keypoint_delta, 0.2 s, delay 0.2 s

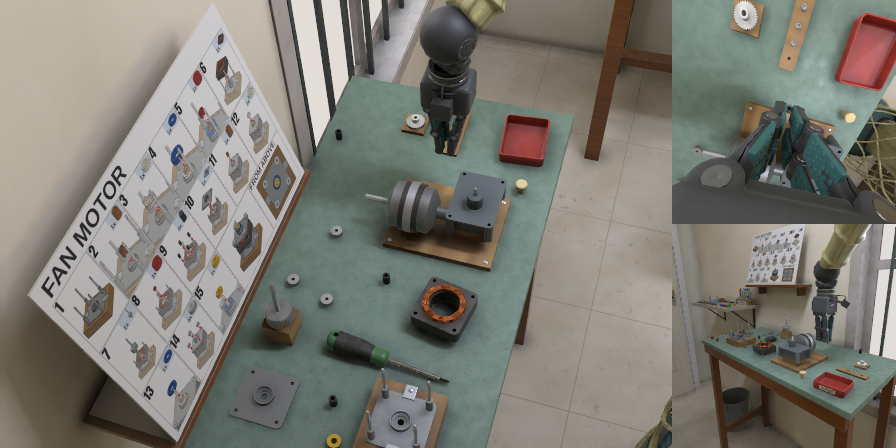R 81 1160 1018, 0 100 0, 94 0 -33, 7. Camera 1278, -8 80 59, 100 9 0

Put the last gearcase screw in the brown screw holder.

R505559557504500498495500501
